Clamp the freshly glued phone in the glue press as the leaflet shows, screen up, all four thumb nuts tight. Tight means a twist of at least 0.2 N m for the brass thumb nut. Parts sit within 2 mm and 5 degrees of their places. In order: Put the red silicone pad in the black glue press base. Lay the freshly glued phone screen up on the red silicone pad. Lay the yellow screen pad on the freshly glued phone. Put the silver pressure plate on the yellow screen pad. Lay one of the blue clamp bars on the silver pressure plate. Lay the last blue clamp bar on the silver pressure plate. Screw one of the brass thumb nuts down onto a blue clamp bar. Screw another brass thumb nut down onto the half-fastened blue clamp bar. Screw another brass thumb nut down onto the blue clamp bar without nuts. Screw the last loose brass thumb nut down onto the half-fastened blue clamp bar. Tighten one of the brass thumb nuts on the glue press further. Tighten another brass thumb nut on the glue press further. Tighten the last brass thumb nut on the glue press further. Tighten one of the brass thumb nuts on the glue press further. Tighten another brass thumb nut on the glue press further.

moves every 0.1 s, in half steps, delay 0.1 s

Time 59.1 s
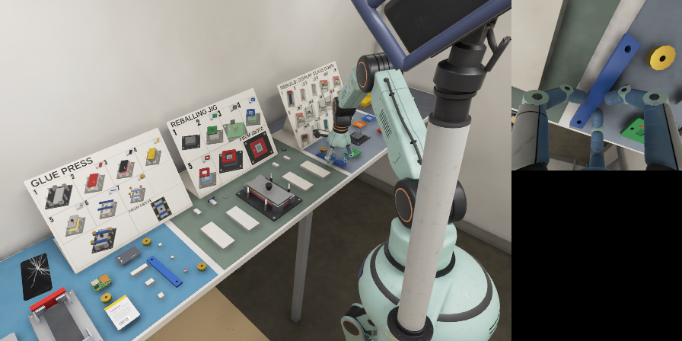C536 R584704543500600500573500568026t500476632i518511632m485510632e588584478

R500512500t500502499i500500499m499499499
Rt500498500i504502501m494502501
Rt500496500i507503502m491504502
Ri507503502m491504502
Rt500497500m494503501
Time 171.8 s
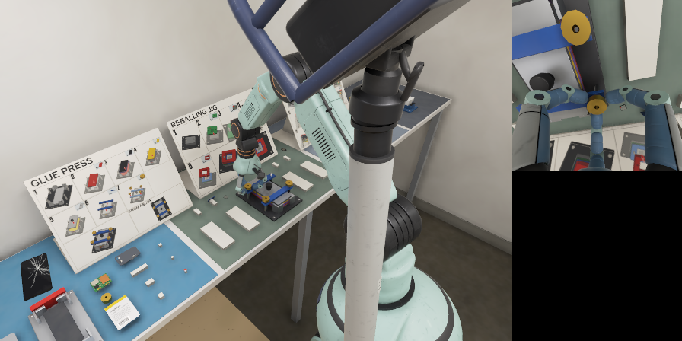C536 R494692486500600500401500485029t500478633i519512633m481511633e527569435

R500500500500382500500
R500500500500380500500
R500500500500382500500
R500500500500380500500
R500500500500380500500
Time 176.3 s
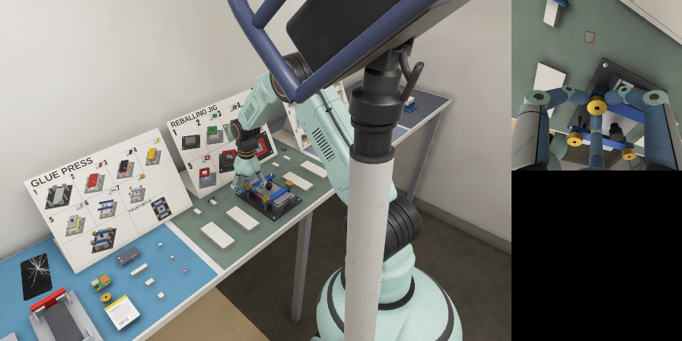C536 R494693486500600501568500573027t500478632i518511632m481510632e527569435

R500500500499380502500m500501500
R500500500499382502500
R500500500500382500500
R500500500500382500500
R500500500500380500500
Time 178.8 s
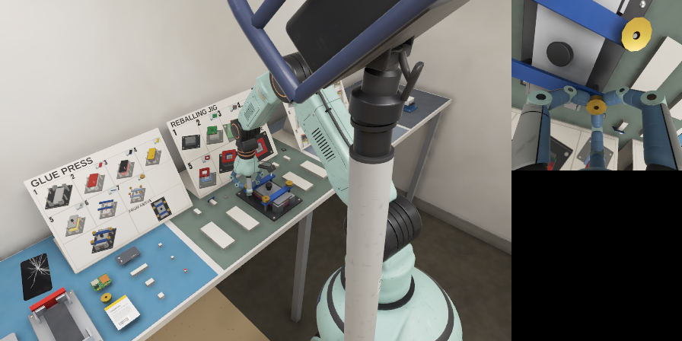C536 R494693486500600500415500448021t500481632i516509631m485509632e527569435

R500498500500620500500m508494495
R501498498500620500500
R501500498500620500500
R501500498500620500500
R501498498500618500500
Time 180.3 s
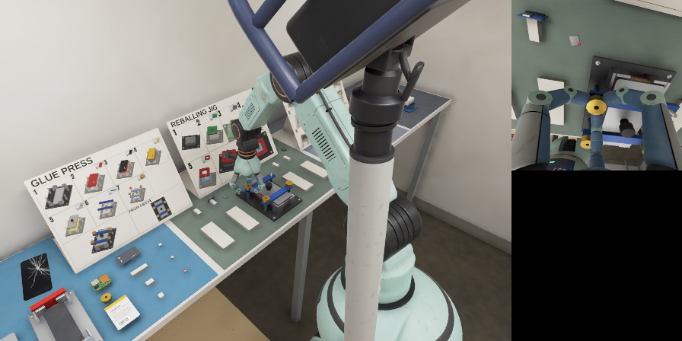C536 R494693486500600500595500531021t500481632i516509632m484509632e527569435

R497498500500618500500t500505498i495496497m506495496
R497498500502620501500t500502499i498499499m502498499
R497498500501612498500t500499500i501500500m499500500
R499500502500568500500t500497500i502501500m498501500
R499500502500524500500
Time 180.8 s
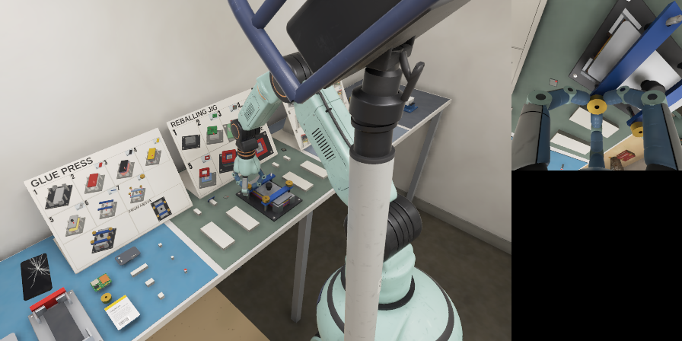C536 R494693486500600500574500433024t500480632i518509633m483509632e527569435

R500500500
hold
R500500500500492500500
R500500500500450500500
R500500500500404500500
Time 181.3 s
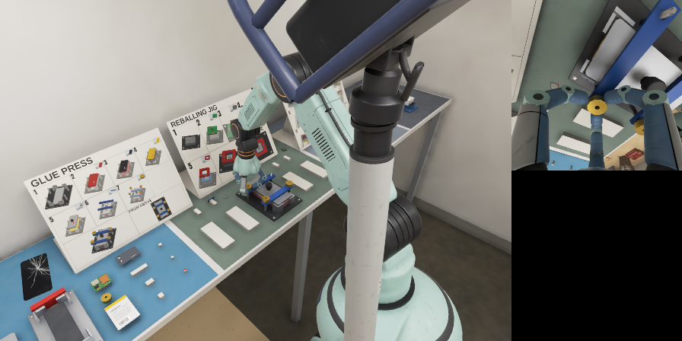C536 R494693486500600500576500435026t500478632i518510632m482510632e527569435

R500500500500384500500
R500500500500382500500
R500500500500382500500
R500500500499380502500i501501500m499501500
R500500500499382502500
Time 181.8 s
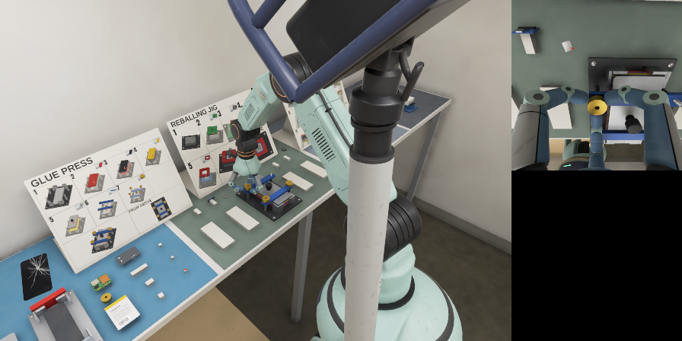C536 R494693486500600500593500536027t500478632i518510632m482510632e527569435

R500500500500380500500
R500500500500380500500
R500500500500380500500
R500500500500382500500
R500500500498382499500
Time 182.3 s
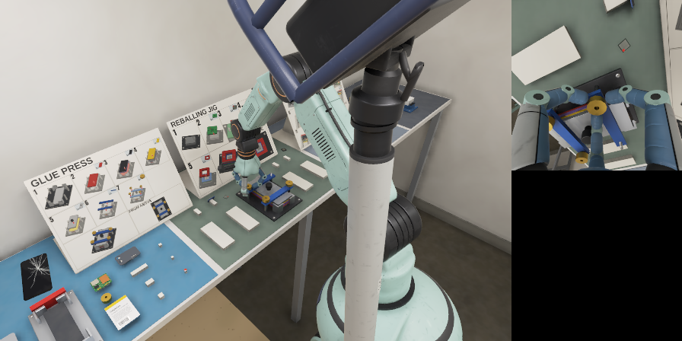C536 R494693486500600500508500600029t500478632i519511632m481511632e527569435

R500500500498382499500t500500501
R500500500500382500500
R500500500500380500500
R500500500500382500500
R500500500500380500500
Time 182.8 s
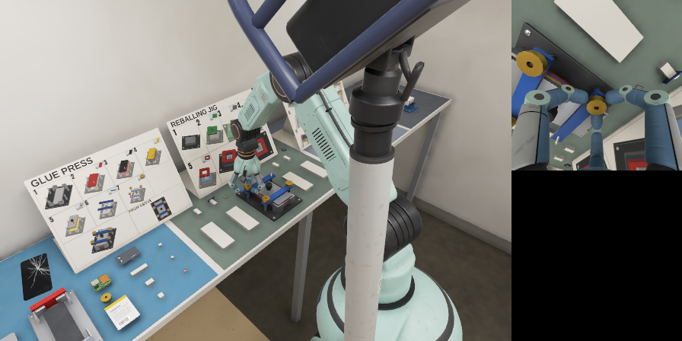C536 R494693486500600500413500550029t500478633i519511632m481511632e527569435

R500500500500382500500
R500500500498382499500
R500500500498380499500
R500500500500382500500
R500500500500382500500
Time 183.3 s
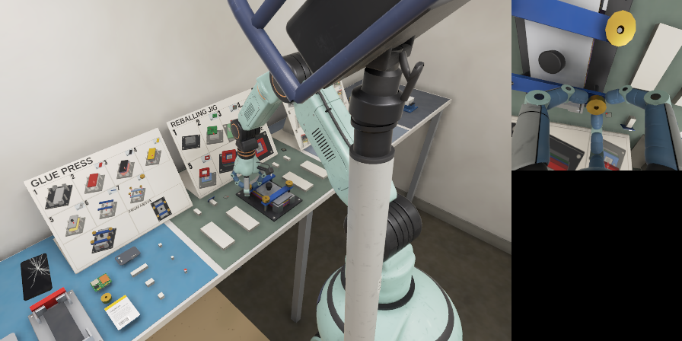C536 R494693486500600500418500443029t500478633i519511632m481511632e527569435

R500500500500382500500
R500500500500380500500
R500500500500382500500
R500500500500398500500t500505500i496497500m504498500
R500500500500480500500
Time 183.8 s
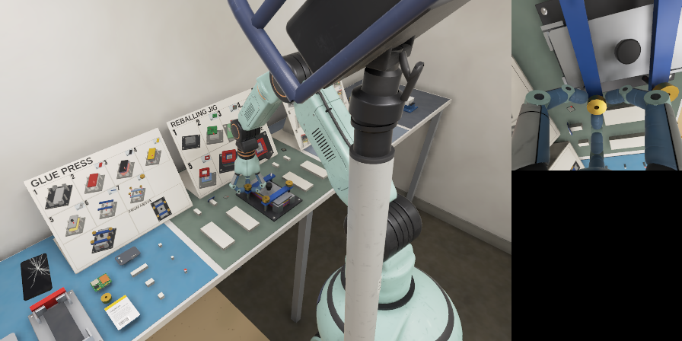C536 R494693486500600500513500401028t500478633i519511632m481511632e527569435

R500500500500570500500t500505500i496498500m504497500
R500500500500612500500t500500499i498500499m501499499
R500502500500620500500t500503497i494498496m505497496
R500502500500618500500t500506495i491495494m508495494
R500500500500620500500t500507496i490495494m509494494
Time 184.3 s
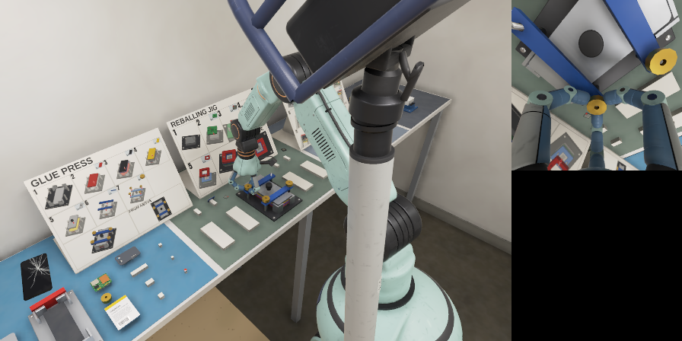C536 R494693486500600500445500416022t500481632i516509632m484510632e527569435

R501500498500620500500
R501498498500620500500
R500498500500618500500
R500500500500618500500
R501498498500620500500
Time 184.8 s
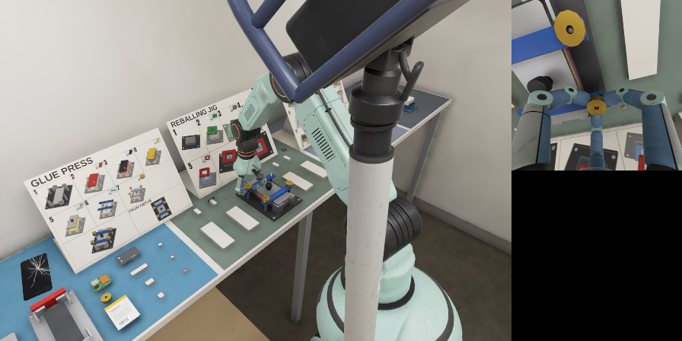C536 R494693486500600500401500513021t500481632i516509632m484509632e527569436

R501498498500620500500
R500500500500620500500
R498498499501618498500
R498498499501618498500
R498500499500618500500
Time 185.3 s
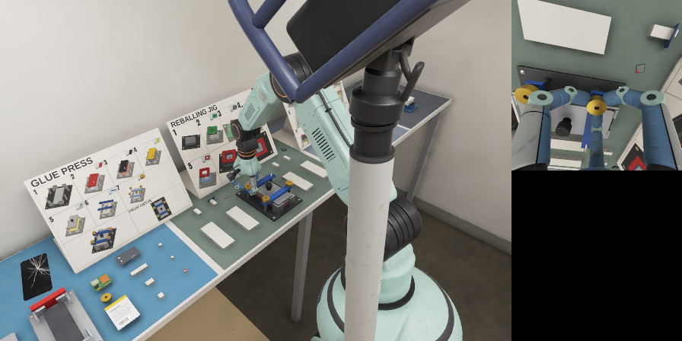C536 R494693486500600500469500595021t500482632i516509632m484509632e527569435

R500498500502618501500
R500498500502620501500
R498498499500620500500
R498498499500620500500
R500498500501620498500
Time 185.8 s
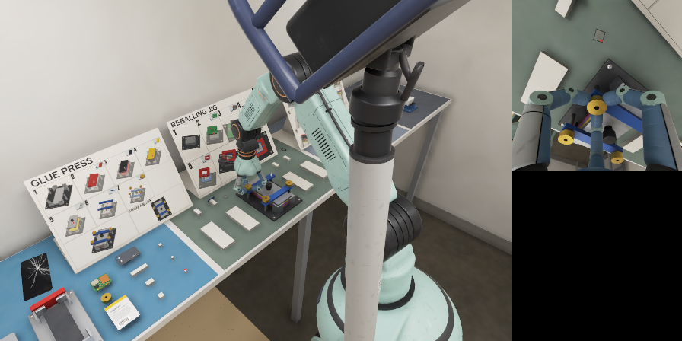C536 R494693486500600500572500569021t500482632i516509632m484509632e527569435

R500498500501620498500
R500498500500618500500
R500498500500620500500t500505497i494496496m507496496
R500498500500620500500t500502499i498498499m502499499
R500498500501612498500t500499500i501501500m499500500
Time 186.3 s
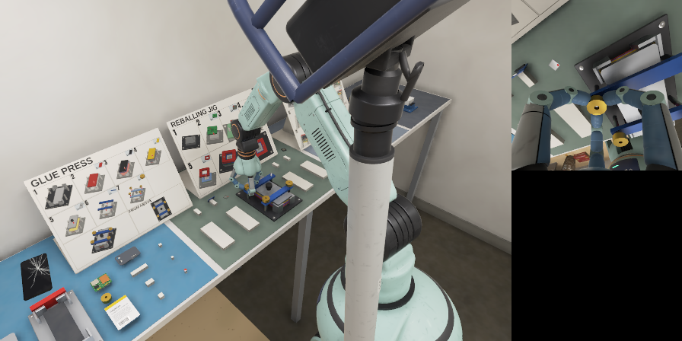C536 R494693486500600500594500465021t500482632i516509632m484509632e527569436

R500498500501568498500t500497500i502502500m497501500
R500500500500524500500
hold
Rt500499500
R500500500500492500500i501500500
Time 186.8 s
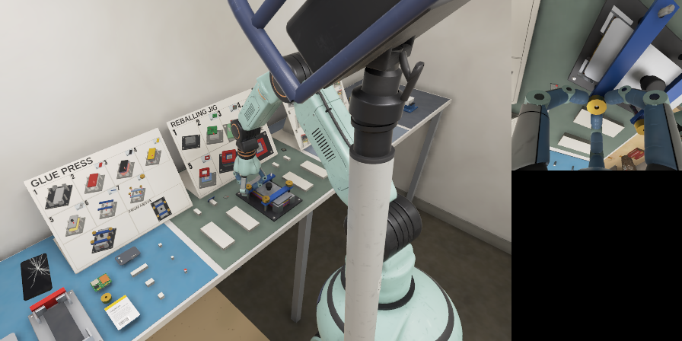C536 R494693486500600500571500430027t500479632i518511632m481511632e527569435

R500500500500454500500
R500500500500414500500m499501500
R500500500500394500500
R500500500500390500500
R500500500500390500500
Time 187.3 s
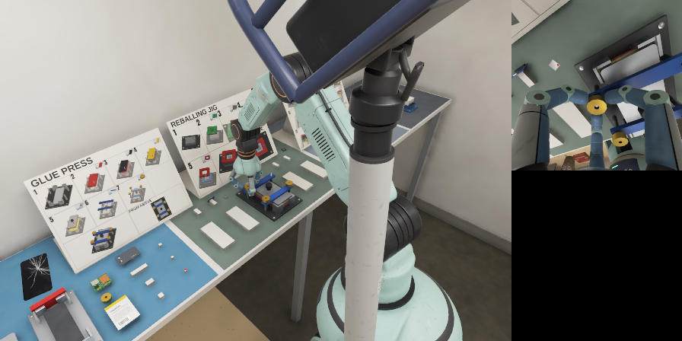C536 R494693486500600500599500487028t500478633i519511632m480511632e527569435

R500500500499392502500
R500500500499392502500
R500500500500392500500
R500500500500392500500
R500500500500390500500
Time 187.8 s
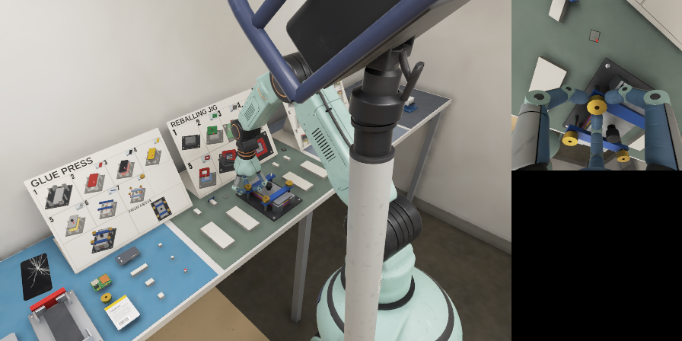C536 R494693486500600500562500578029t500478633i519511632m480511632e527569435

R500500500500392500500
R500500500500390500500
R500500500498390499500
R500500500498392499500
R500500500500392500500
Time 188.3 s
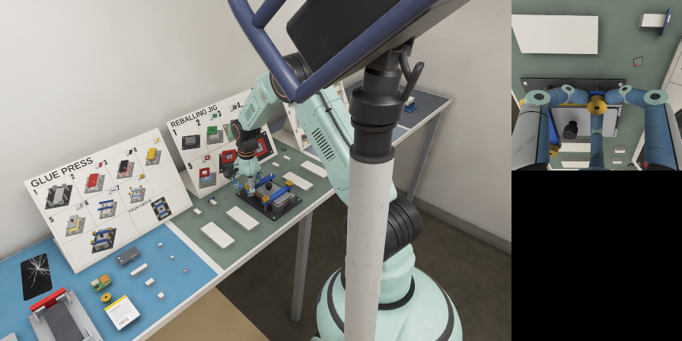C536 R494693486500600500465500594029t500478633i519511632m480511632e527569435

R500500500500390500500
R500500500500390500500
R500500500500392500500
R500500500500392500500
R500500500498406499500t500505500i496498500m504498500
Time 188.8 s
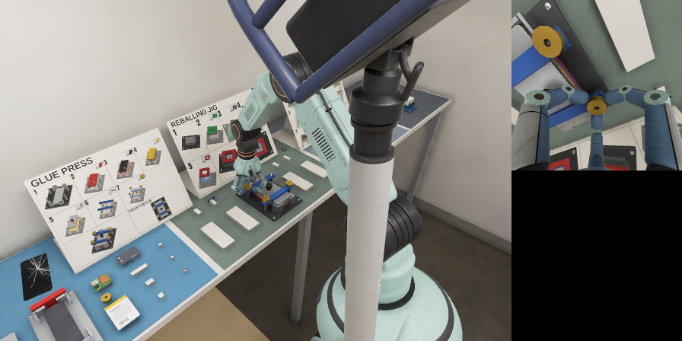C536 R494693486500600500402500518029t500478633i519511632m480511632e527569435

R500500500498482499500
R499500502500564500500t500505500i496498500m504498500
R500500500500602500500t500500499i499500500m500499500
R498502499500608500500t500502498i495498497m503497498
R498502499500608500500t500505496i492496494m507495495
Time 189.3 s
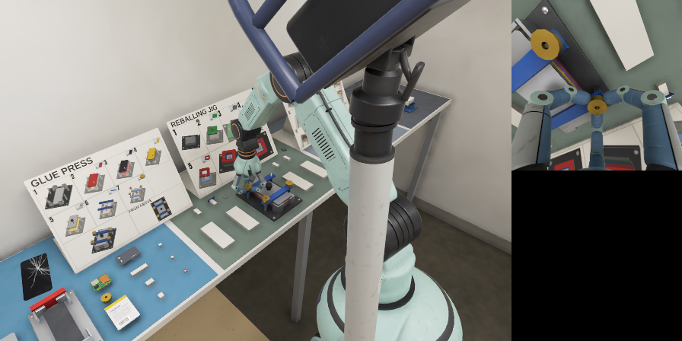C536 R494693486500600500410500543024t500481633i517509633m483510633e527569435

R499500502500610500500t500507495i490495493m510494493
R499500502500610500500t500507496
R500500500501610498500i491496495m508495495
R500498500501608498500t500506497i491497495
R500498500502610501500
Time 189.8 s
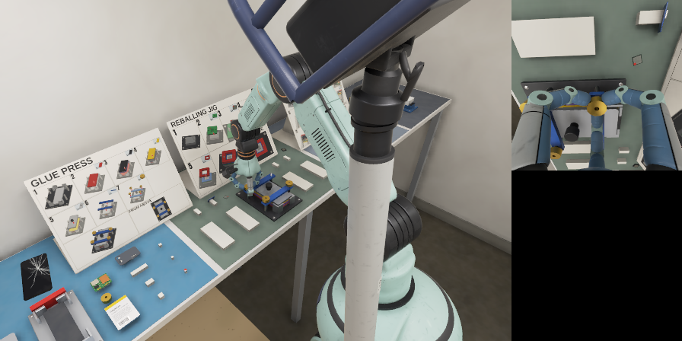C536 R494694486500600500490500600021t500482632i516508631m484510632e527569436

R502498501502610501500
R502498501500610500500
R500498500500610500500
R500498500500610500500
R501498498500610500500
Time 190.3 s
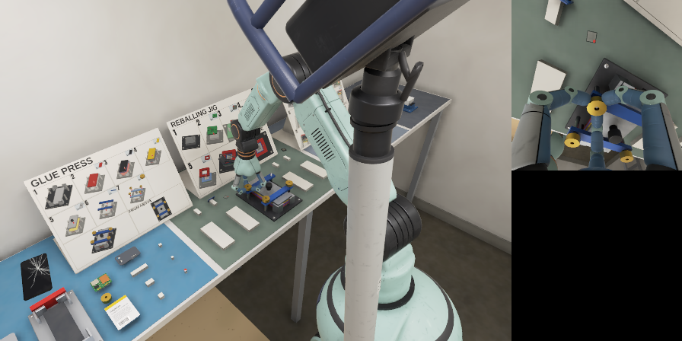C536 R494693486500600500580500560021t500482632i516508632m484510632e527569436

R501498498500610500500
R501498498501610498500m508493495
R501498498501610498500t500504498i493498496m506495496
R501498498500608500500t500502499i497499499m502498499
R501498498500602500500t500499500i501500500m499501500
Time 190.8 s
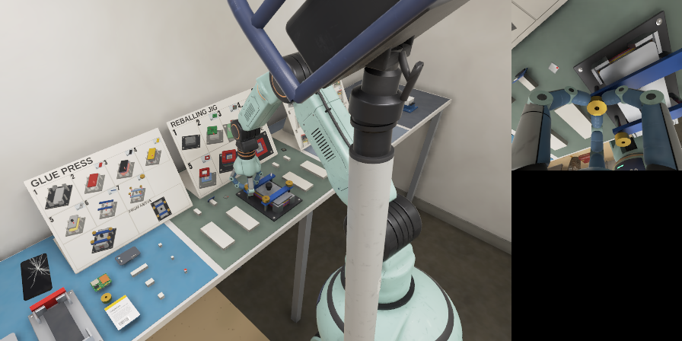C536 R494693486500600500592500462021t500482632i516508632m484510632e527569436

R501500498500564500500t500497500i502502500m497502500
R498500499500522500500
hold
hold
R500474500
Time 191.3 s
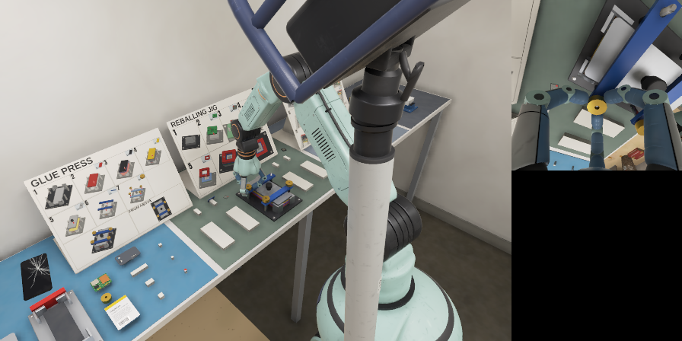C536 R494693486500600500571500430027t500479632i519509632m481512632e527569436

R496448495500496500500t500495500i505503500m496502500
R472444470500480500500t500488504i515509506m487507506
R444458444500462500500t500487505i513508506
R424476424501448498500
R416492414500440500500t500496502
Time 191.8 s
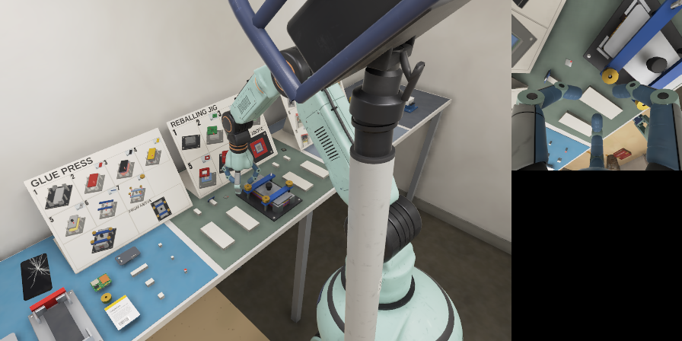C536 R486682478500600500584500445053t500467636i531517638m470518638e527563428

R413500412500438500500
R412500409498436499500
R411500408497436500500
R409502410499436502500t500499501
R413502412499438502500
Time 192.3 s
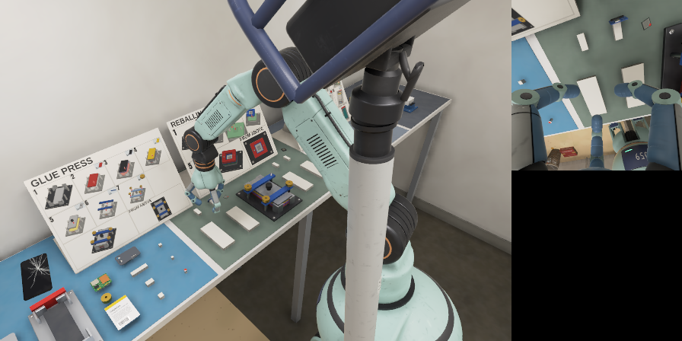C536 R462682453500600501600500502057t500464638i532518638m468519638e517562417

R412500409497438500500
R412500409497438500500
R411500411499438502500
R411502411499438502500
R412500409499438502500
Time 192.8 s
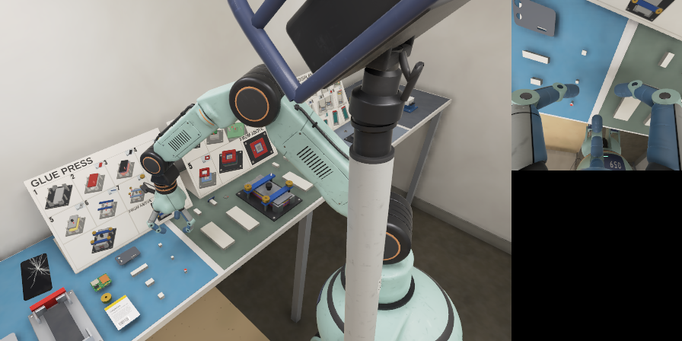C536 R438682428500600500582499558058t500464639i532518638m468519638e506567407

R413500412499438502500
R411502411499436502500
R413502412499438502500
R414500410499438502500
R412502409499438502500
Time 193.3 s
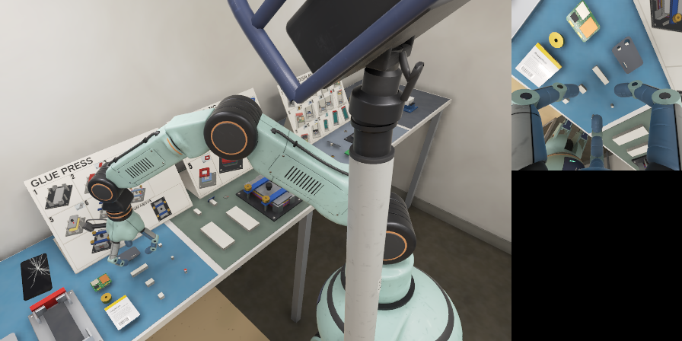C536 R415682403500600500535500594058t500464639i532518638m468519638e493579395

R416508414500440500500
R430532429500450500500
R447556446499462502500
R470560469499480502500
R488550489499494502500
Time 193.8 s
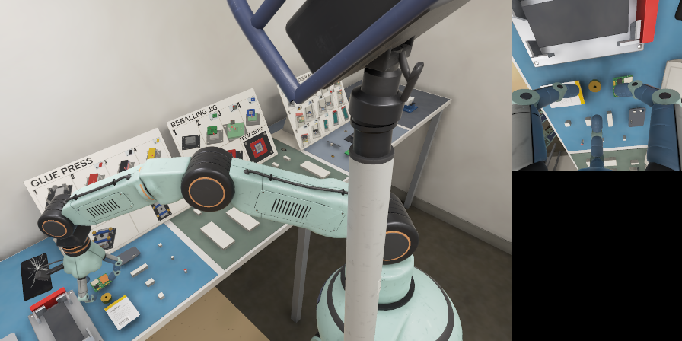C536 R396690383501600500489500599058t500464639i532518638m468519638e480601384

R497528500
R500508503499500502500
hold
hold
hold
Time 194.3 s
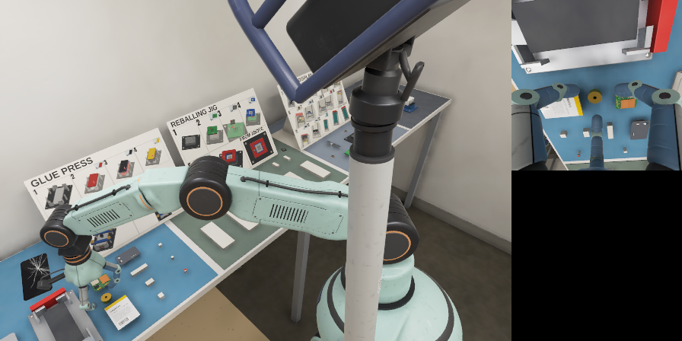C536 R396695383500600500488500599058t500464639i532518638m468519638e478606384

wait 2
R503514500
R503528500
R503532500
R502528501
R502526501
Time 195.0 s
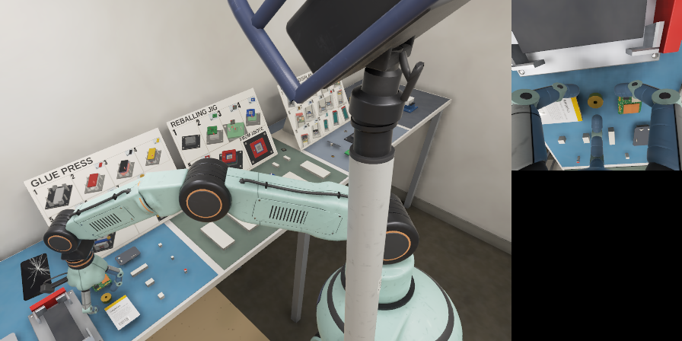C536 R396699383500600500488500599058t500464639i532518638m468519638e478608384

R500522500t500502498i495498494m504497494
R500516500t500505494
R500508500i496498496m504497496
R500506500i496498499m504498499
R500506500i495498500m504498500
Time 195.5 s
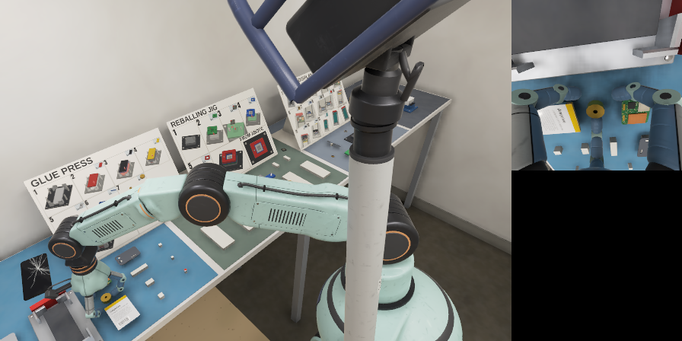C536 R396704383500600500488500599048t500468634i527516633m472516633e477611384

R500506500t500501500i495498500m505497500
Rt500502500i496497500m505497500
Rt500503500i496497500m505497500
Rt500503500i496497500m505497500
Rt500505500i495497500m505497500
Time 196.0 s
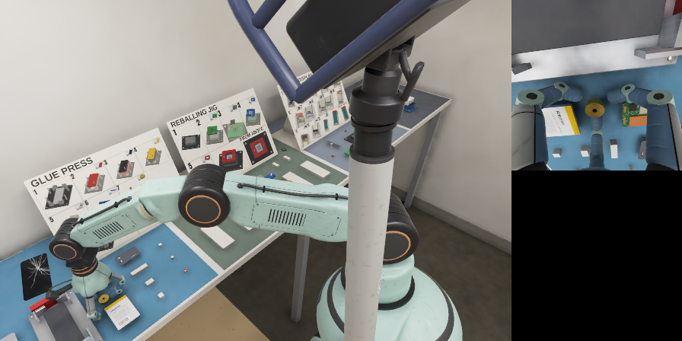C536 R396705383500600500488500599037t500470633i521512633m479512633e477611384

Rt500506500i495498500m505497500
Rt500505500i495498500m505497500
Rt500504500i495497500m505497500
Rt500504500i496497500m505497500
Rt500501499i498499498m502499498
